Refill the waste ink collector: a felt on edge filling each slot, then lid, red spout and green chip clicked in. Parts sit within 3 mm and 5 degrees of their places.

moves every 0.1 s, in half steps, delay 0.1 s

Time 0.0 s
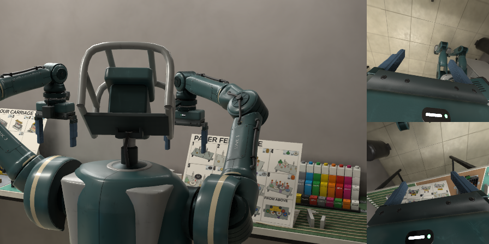C509 R504579608500600501407500536110e543538545 L404574601500600501593500464110e363536541

hold
R500496500 L500496500
R500490500e500490500 L500490500e500490500
R500478500e500476500 L500478500e500476500
R500466500e502464500 L500466500e498464500
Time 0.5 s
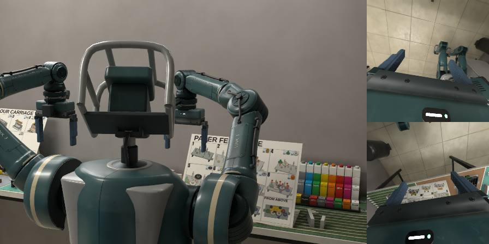C509 R504578608500600501407500536110e542537545 L404572601500600501593500464110e364536541

R500458500e500458500 L500458500e500458500
R500450500e498456500 L500450500e502454500
R500448500e496456500 L500448500e502454500
R500448500e498456500 L500450500e502454500
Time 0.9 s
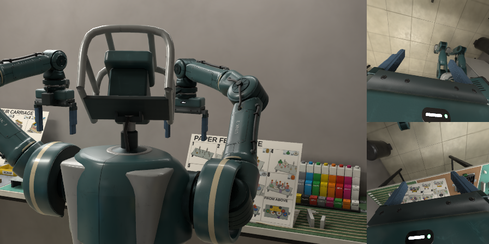C509 R504568608500600501407500536110e542529545 L404563601500600501593500464110e364527541

R500456500e500456500 L500456500e500456500
R500458500e500456500 L500456500e500456500
R500458500e500456500 L500456500e500458500
R500456500e500456500 L500456500e500456500
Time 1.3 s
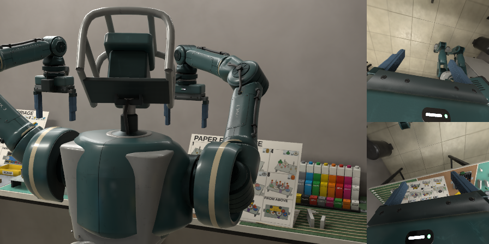C509 R504558608500600501407500536110e542519545 L404553601500600501593500464110e364518541

R500454500e500456500 L500456500e500456500
R500458500e500456500 L500458500e500456500
R500460500e500458500 L500460500e500458500
R500458500e500458500 L500458500e500458500
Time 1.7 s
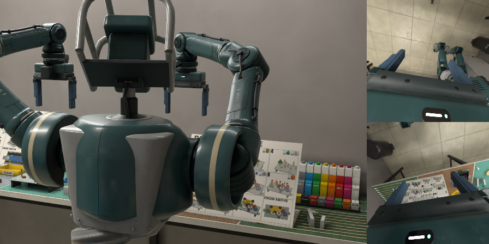C509 R504549608500600501407500536110e542510545 L404544601500600501593500464110e364508541

R500456500e500458500 L500456500e500458500
R500458500e500458500 L500458500e500458500
R500458500e500458500 L500458500e500458500
R500462500e502458500 L500462500e500458500
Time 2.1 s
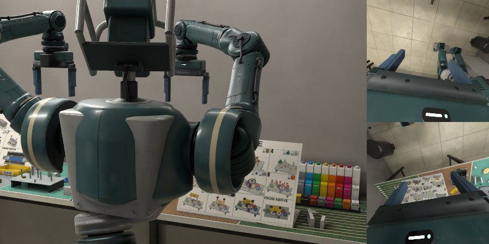C509 R504540608500600501407500536110e542501545 L404535601500600501593500464110e364499541

R500460500e500458500 L500458500e500458500
R500458500e500458500 L500458500e500458500
R500460500e502458500 L500460500e498460500
R500468500e504460500 L500470500e496462502
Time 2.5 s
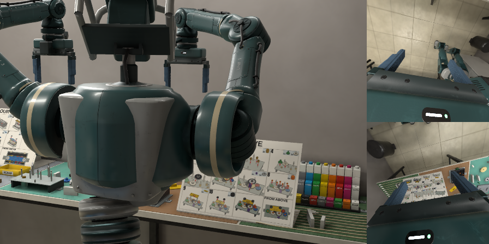C509 R504531608500600501407500536110e542492545 L404526601500600501593500464110e364490541

R500480500e504470500 L500480500e496472500
R500492500
R500498500 L500498500
hold
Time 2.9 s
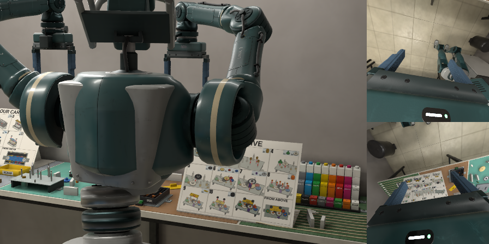C509 R504528607500600501407500536110e543486545 L404523601500600501593500464110e363485541

hold
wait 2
L496500500500498498500
L490506501500496496500
L484512500501492494500
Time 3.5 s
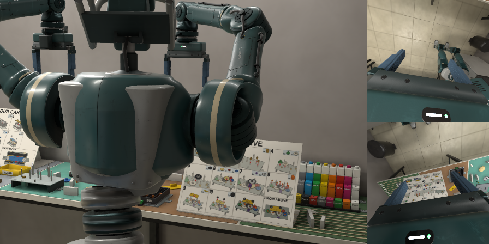C509 R504528607500600501407500536110e542486545 L404522601501600501593500464110e363485540

L478518501499488492500
L472524501499486490500
L469532502497484488500
L471540503496484485500e464550496
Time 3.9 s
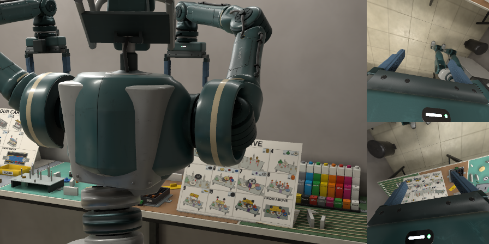C509 R504528607500600501407500536110e542486545 L400526602506600501596494472110e359490539

L475548503496484483500e462562501
L481556504494484481500e461570503
L491562507492484481500e467572510
L503568508492488483500e472576519
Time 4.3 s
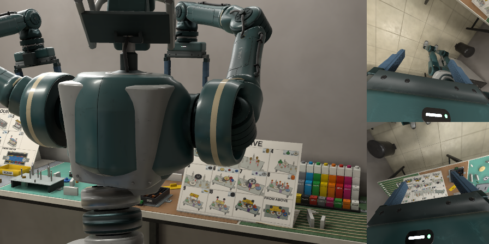C509 R504528607500600501407500536110e543486545 L394536602519598499597481484110e351503539

L517570510492492483500e477580527
L533572512490494483500e484582536
L549570514490498485500e492578547
L563564514489502489500e501572557
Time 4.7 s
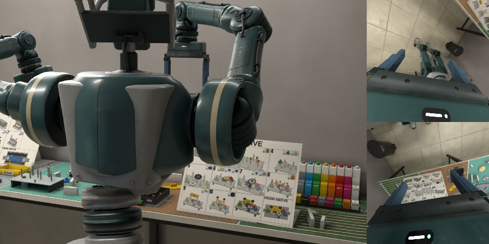C509 R504528607500600501407500536110e543486545 L397551604533594495594467492110e346520544

L575558511491506493500e510564568
L583550510492510497500e520554571
L590542507496512500500e527540574
Re500498498 L590536503498514504500e535528575
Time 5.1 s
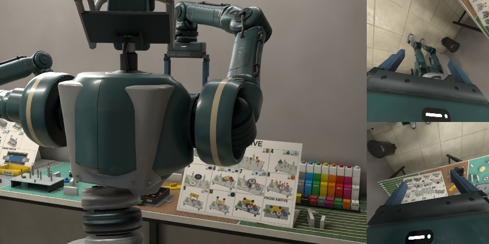C509 R504528608500600501407500536110e543486545 L412563607538592487592461491110e348533557

L589528499499516508500e539516577
Re500500500 L589520497503516512500e547500578
Re498500500 L583518496506516515500e550488573
L567512496510514515500e546480556
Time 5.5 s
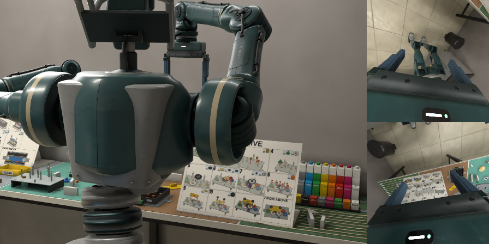C509 R504527607500600501407500536110e542486545 L431570607531593482592466482110e356537574

L555508493510514517500e546472552
L545506493512512518500e545464544
L539506497514510518500e544462538
L530504500514506516500e539462529
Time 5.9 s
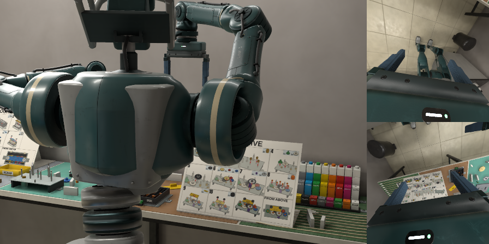C509 R504527607500600501407500536110e542486544 L443572606517598487593479470110e366531585

L522502499512506516500e532464522
L514500500512504514500e528466516
L510500501511504511500e523472511
L506500503509502509500e519478508
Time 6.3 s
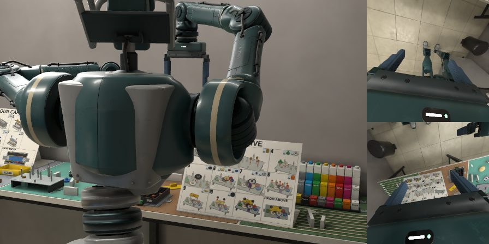C509 R504528607500600501407500536110e542486544 L449573606505600495594493465110e373524590

L504500502505502507500
hold
hold
hold
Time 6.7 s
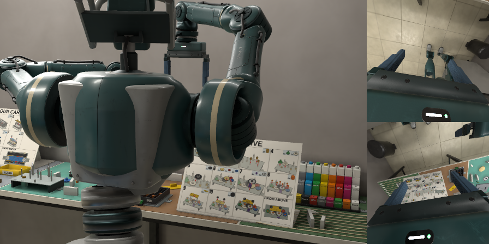C509 R504527607500600501407500536110e542486544 L450573606500600500593500464110e376520592

R502502500
R510508497498500500500
R525522493e530512502
R540536489496502500500e548520502
R553550482494502499500e563528500
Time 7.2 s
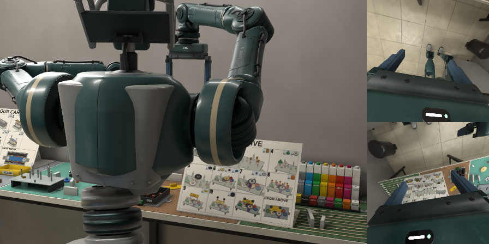C509 R506530607501600500407501536110e545487544 L449573606500600500593499464110e376521591

R561560475492500499500e573534495
R569572466e586542488
R571578460496500502500e593552481
R571582450496500502500e594560475
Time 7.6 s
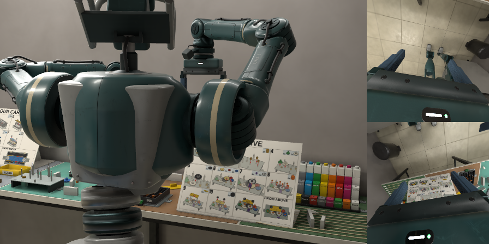C509 R518542602501600496407502537110e561494543 L450573606501600500593499464110e376521591

R567580446e589562466
R560578441500498500500e583564460
R552570440502498500500e576562453
R543562441504500500500e567556450
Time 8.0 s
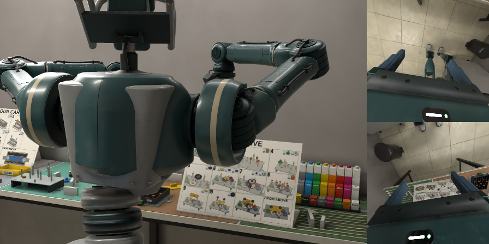C509 R533559591500600495407502536110e580507536 L450573606500600500593499464110e376521591

R535552446504500500500e554550452
R528544451504500500500e542542457
R519534462504500500500e531532463
R511522473e519520474
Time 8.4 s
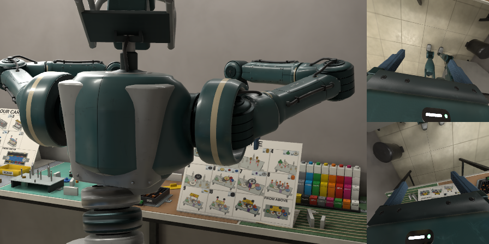C509 R541571579500600499407501536110e592518526 L450573606500600500593499464110e376520591

R506510487e510510487
R502502496500500500500
R500500500
hold
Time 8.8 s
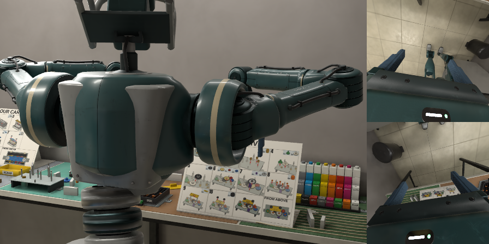C509 R542574576500600500407500536110e594520522 L450573606500600500593500464110e376521591

hold
B501501500
B505504500
B512508501
B520514501
B528519501
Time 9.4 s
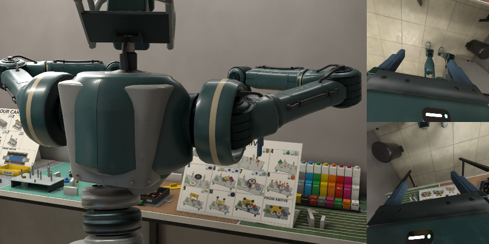C509 R542574578500600500407500536110e594520525 L449572608500600500593500464110e376521594

B534523501
B539527502
B544531502
B548534502
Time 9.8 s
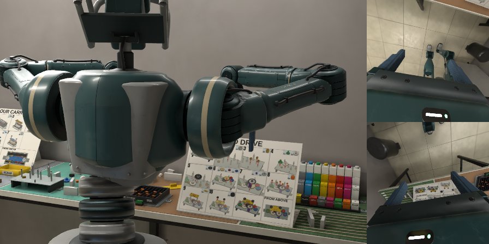C509 R538574594500600500407500536110e590520541 L445573625500600500593500464110e371521610

B551536502
B553538502
B554538502
B554538502
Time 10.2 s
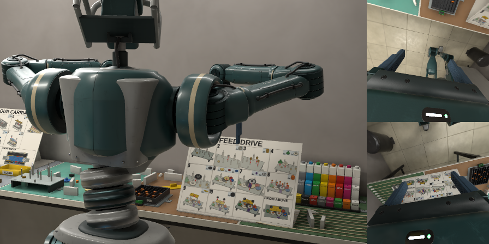C509 R530574620500600500406500535110e583520567 L437573650500600500594500465110e364521634

B554537502
B552536502
B548533502
B544531502
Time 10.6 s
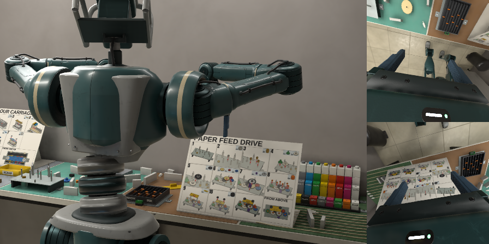C509 R523574648500600500406500535110e576520595 L430573677500600500594499465110e357521661

B539528502
B533523502
B527519501
B521514501
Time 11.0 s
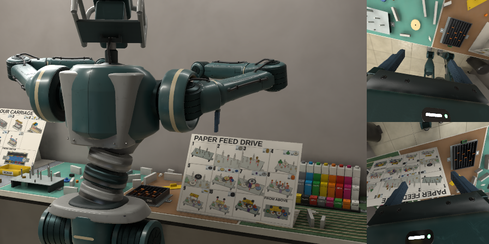C509 R517574668500600500406500534110e571520616 L424573697501600499594499466110e351521680

B513509500
hold
hold
hold
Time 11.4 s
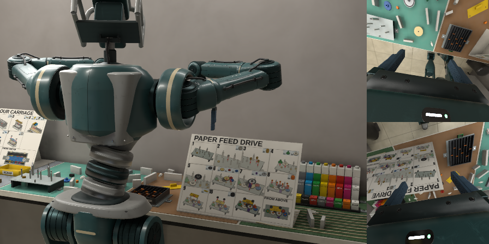C509 R515574676500600500406500534110e569520623 L422573704500600499594499466110e349521687

hold
hold
hold
hold
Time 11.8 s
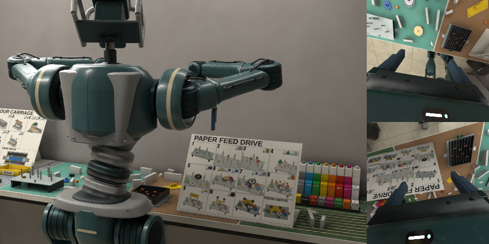C509 R515574675500600500406500534110e569520623 L422573704500600500594500466110e349521687

R514504488
R529508475
R551514458
R565518445
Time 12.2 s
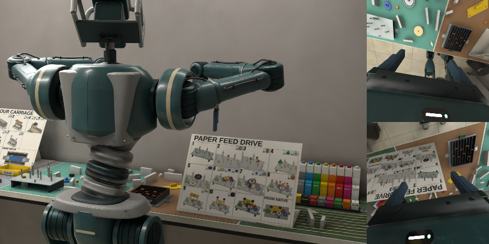C509 R518575673500600500406500534110e571521619 L422573704500600500594499466110e349521687

R574522435
R579524433500500500460
R581524433500502500460
R581524433500502500460
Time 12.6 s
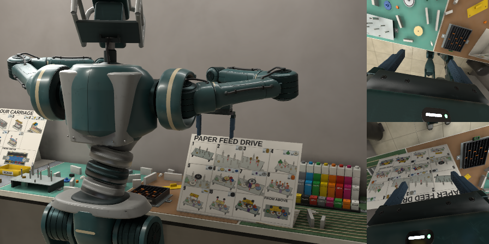C509 R533579660500600500406500534110e578527600 L422573704500600500594499466110e349521687

R581524431
R581522431
R581522433500502500500
R581524433500502500460
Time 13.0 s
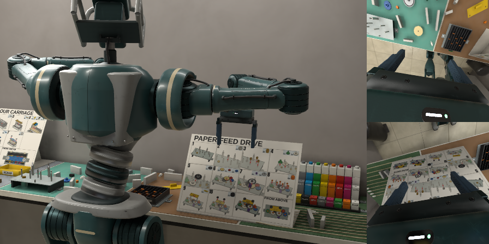C509 R551584645500600501406499535105e579534576 L422573704500600500594499466110e349521687

R583526433500502500460
R582528437498502500460
R585532446498502498460e473518440
R588540452500502498461e476518451
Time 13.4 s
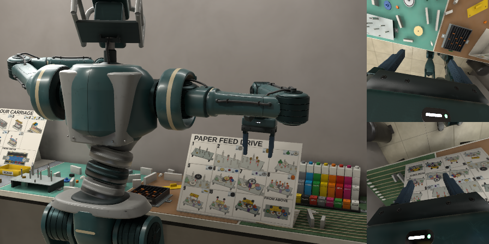C509 R568589631499600500407499536069e573538557 L422573704500600500594499466110e349521687

R587548464e485512474
R588556474
R588562489500502498500
R587564498
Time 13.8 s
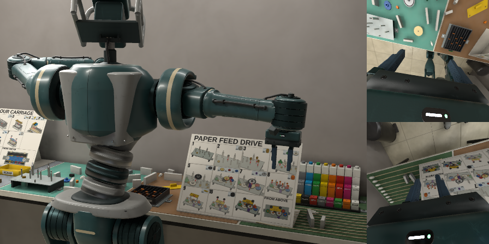C509 R586599623499600500407499537033e570540550 L422573704500600500594499466110e349520687

R584570506500502498500
R581572512
R581572514500502498500
R579570514
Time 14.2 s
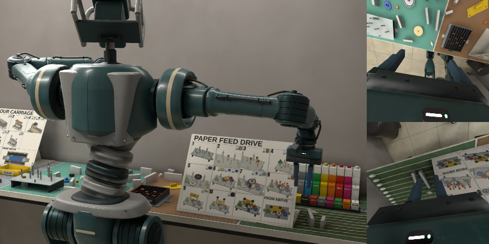C509 R604614623500600500407500538030e574539558 L422573704500600500594500466110e349520687

R571568513
R563562512
R541550509
R521538507
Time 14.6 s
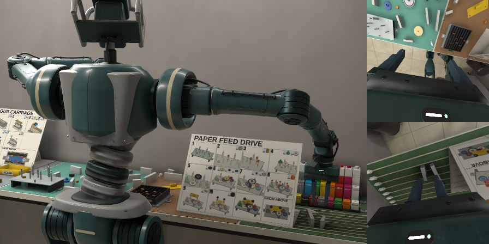C509 R619628625499600500408500538030e578539573 L422573704500600500594500466110e349520687

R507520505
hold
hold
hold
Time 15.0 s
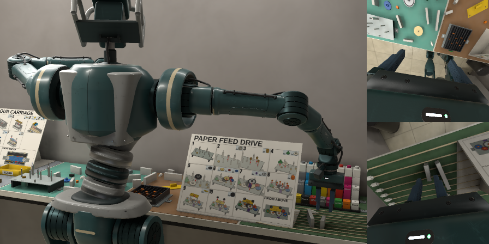C509 R622633626500600500408500538030e579541578 L422573704500600500594500466110e349520687

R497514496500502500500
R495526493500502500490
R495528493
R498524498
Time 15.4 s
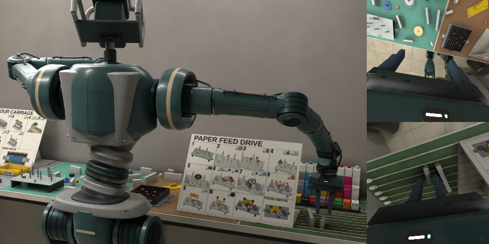C509 R622637625500600500408500539023e579541578 L422573704500600500594500466110e349520687

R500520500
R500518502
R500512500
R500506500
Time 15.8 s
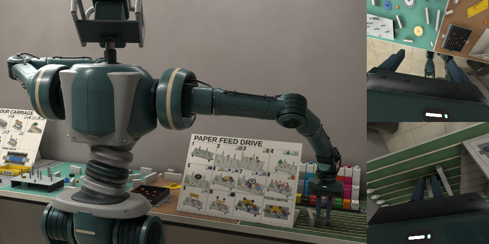C509 R621641625500600500408500539020e579543580 L422573704500600500594500466110e349520687

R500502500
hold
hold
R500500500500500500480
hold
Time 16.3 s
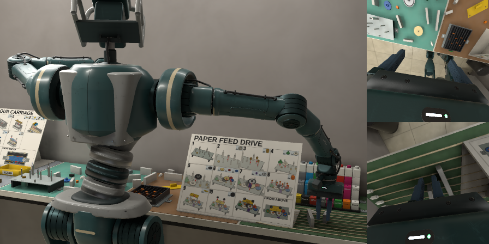C509 R622641625500600500408500539019e579543581 L422573704500600500594500466110e349520687

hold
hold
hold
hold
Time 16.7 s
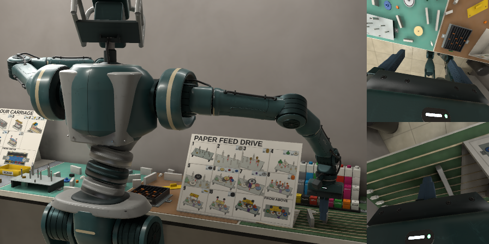C509 R621641625500600500408500539000e579543581 L422573704500600500594500466110e349520687

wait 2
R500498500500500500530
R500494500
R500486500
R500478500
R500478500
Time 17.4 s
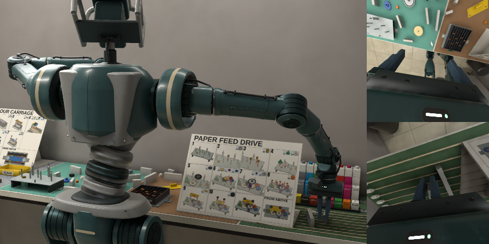C509 R621640625500600500408500539016e579543580 L422573704500600500594500466110e349520687

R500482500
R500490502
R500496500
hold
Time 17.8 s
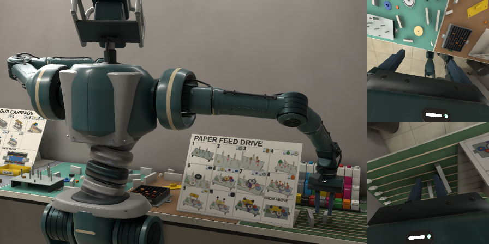C509 R621636625500600500408500539030e579542578 L422573704500600500594500466110e349520687

hold
R500486500
R503474506
R515472528e502490518
R524482547500502500500e505496555
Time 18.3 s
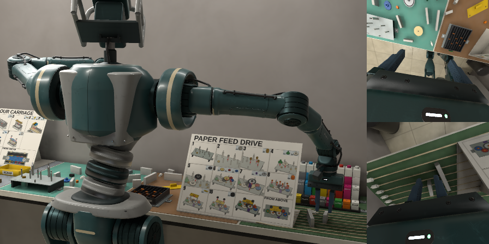C509 R622633625500600500408500539030e579541577 L422573704500600500594500466110e349520687

R527500556500504500500
R522520547
R513528528
R505526511
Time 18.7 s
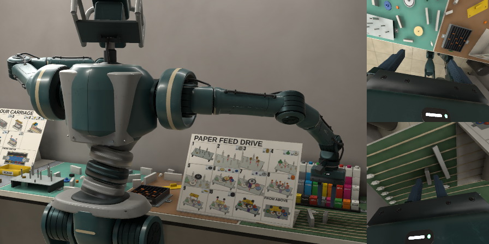C509 R627633635499600500409500541030e579542590 L422573704500600500594500466110e349520687

R502516500
hold
hold
hold
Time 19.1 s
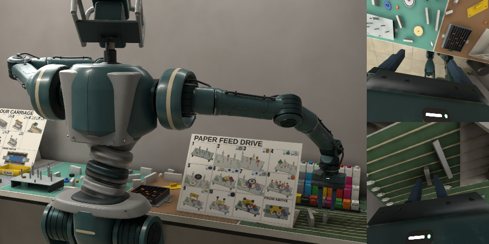C509 R627637636500600500409500541030e579545593 L422573704500600500594500466110e349520687

R500510502500502498490
R500518502
R500522502
R502520500
R500514500
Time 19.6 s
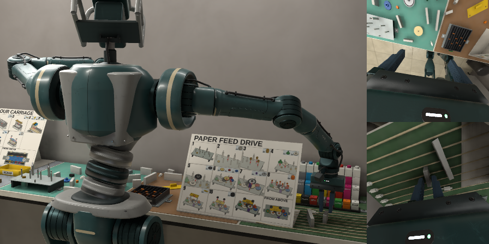C509 R627639637500600500409500542020e579546594 L422573704500600500594500466110e349520687

R500508500
hold
hold
hold
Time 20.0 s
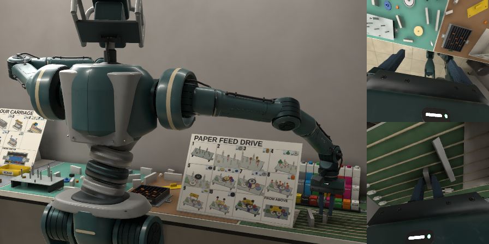C509 R627642637500600500409500542020e578548596 L422573704500600500594500466110e349520687

R500500500500500500480
hold
hold
hold
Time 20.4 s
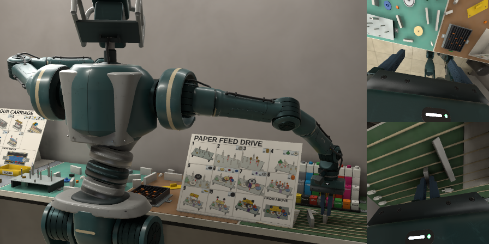C509 R627641637500600500409500542009e578548596 L422573704500600500594500466110e349520687

hold
hold
R500480500
R500458496
R500432482
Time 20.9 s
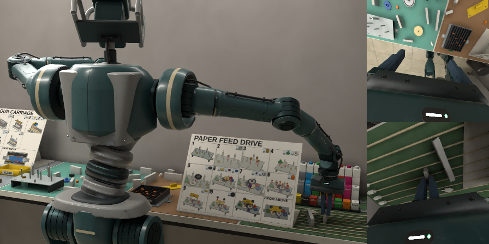C509 R627640637500600500409500541008e579547595 L422573704500600500594500466110e349520687

R501420462
R500430432
R497450407
R478466403
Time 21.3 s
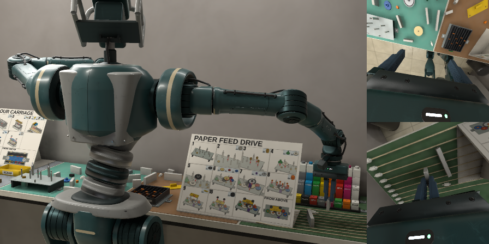C509 R627625629501600500409501542008e579540580 L422573704500600500594499466110e349520687

R454470416500498502500
R423472454
R402472494e470510432
R394474523498498502500e479512457
